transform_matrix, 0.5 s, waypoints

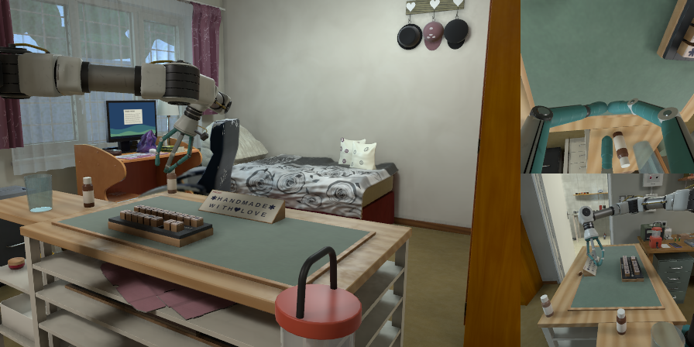R 193 -693 154, 32 32 -89, 8 93 36, 26, tips 0 -7 200, 6 4 200, -39 22 200. Base. Camera -1161 23 398, 75 -64 -17, -65 -76 0
matrix: -0.942 0.082 0.325 0.193 0.190 0.929 0.317 -0.693 -0.276 0.360 -0.891 0.154; gripper: 0.026; thumb: 0.000 -0.007 0.200; index: 0.006 0.004 0.200; middle: -0.039 0.022 0.200
base: 0.000 0.000 0.000

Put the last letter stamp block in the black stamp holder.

matrix: -0.555 -0.826 0.096 0.180 -0.813 0.564 0.149 -0.778 -0.177 0.005 -0.984 0.139; thumb: 0.000 -0.006 0.200; index: 0.005 0.002 0.199; middle: -0.039 0.022 0.199
base: 0.000 0.001 0.000
